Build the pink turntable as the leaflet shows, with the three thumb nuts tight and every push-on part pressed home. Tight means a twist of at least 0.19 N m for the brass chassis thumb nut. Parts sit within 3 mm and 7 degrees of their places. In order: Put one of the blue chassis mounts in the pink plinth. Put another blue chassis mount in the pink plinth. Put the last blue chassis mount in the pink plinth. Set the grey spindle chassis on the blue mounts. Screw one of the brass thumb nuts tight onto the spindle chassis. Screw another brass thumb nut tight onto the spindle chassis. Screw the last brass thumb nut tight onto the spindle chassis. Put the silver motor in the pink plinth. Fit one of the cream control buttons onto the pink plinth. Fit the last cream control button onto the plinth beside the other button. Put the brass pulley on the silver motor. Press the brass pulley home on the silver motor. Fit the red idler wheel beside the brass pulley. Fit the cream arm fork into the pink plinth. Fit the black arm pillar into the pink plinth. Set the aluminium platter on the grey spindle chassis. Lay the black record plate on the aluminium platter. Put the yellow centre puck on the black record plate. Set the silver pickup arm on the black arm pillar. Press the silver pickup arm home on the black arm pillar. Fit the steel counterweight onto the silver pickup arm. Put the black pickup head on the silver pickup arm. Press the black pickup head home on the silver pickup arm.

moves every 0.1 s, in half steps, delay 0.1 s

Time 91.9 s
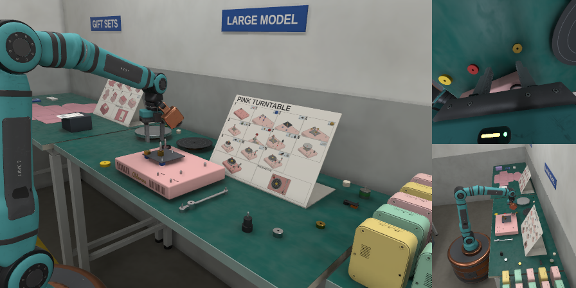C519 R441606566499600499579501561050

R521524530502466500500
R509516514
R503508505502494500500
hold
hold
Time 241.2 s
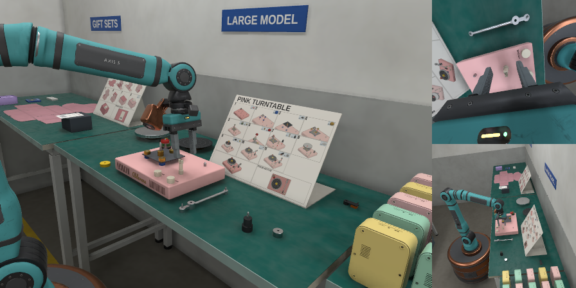C519 R482590476509599491424501435052

R592524394507536503500
R593524392507538503500
R593524392507538503500
R593524392505538503500
R595524391507538503500
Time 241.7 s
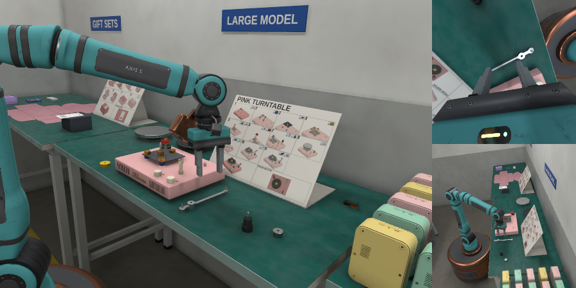C519 R503596453503600495409501459052

R592524394507538503500
R584522404504534501500
R572520417504530501500
R552520440502522500500
R533520462502514500500
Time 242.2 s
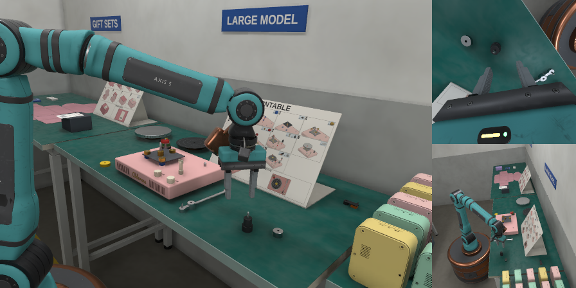C519 R521601431500600500401500484052

R515514484
hold
hold
R498498500
hold
